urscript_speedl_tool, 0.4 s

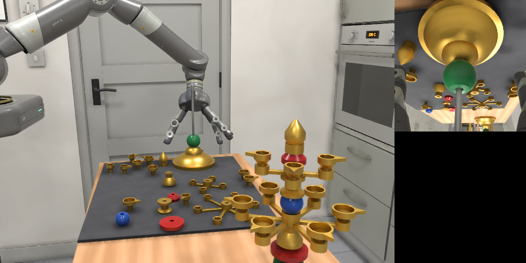R -17 339 1224, -3 89 -45, 100 0 -7, 152, tips 0 -91 177, 30 124 157, 0 90 179, -30 123 159. Base. Camera 438, 0 25 97, 100 2 0

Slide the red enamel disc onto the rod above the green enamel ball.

speedl(in_tool([0.021, -0.001, -0.054, 0.00, 0.00, 0.00]), a=5)
rq_move(0)
set_thumb([0.000, 0.011, -0.001])
set_index([0.000, 0.000, 0.000])
set_middle([0.000, -0.011, -0.001])
set_ring([0.000, 0.002, -0.003])
set_base([0.000, 0.000, 0.000])
